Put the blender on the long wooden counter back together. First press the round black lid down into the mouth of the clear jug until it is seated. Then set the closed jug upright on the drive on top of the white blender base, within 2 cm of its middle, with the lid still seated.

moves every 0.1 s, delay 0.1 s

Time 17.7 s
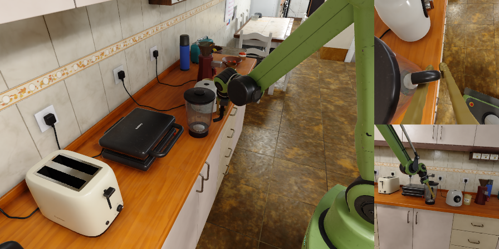C535 R542654496505587549599500490013e599504381

R501492499500500501500
R501483500500500502500
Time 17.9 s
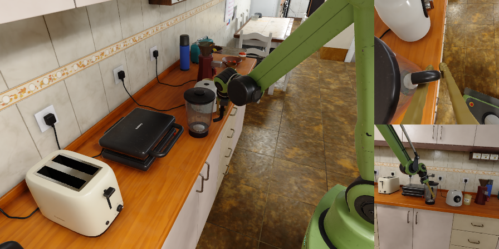C535 R542654496505587549599500490013e599504381

R501473500501500505500
R500467500501500507500
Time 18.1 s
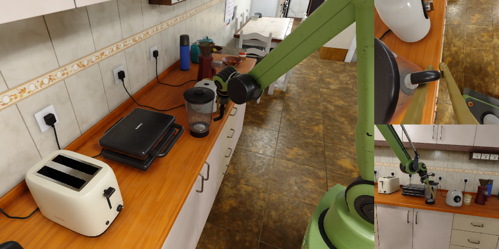C535 R542651496506587549599499490013e600503379

R502459502501500507500
R502456506
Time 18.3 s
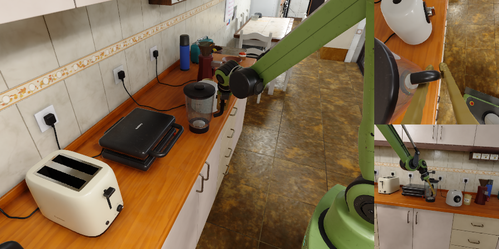C535 R542643497502587549599503490013e606500372

R503455509
R503454512501500503500
